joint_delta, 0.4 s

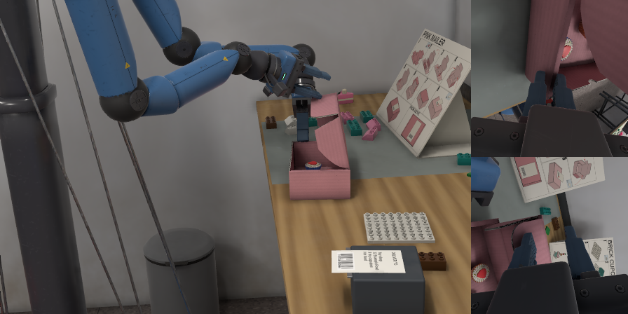R joints -44 5 95 -39 -44 -37, 553 112 226, 88 26 -40, 43 -7 90, 40. L joints 11 18 68 34 -96 -18, 515 171 76, -7 -58 -81, -11 -80 59, 13. Torso joints 788. Base. Camera 343 -1492 611, 0 95 -33, 100 -2 -6

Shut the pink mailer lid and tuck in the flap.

R498499494520493493501 L495498488490510496498 T499 B500500500
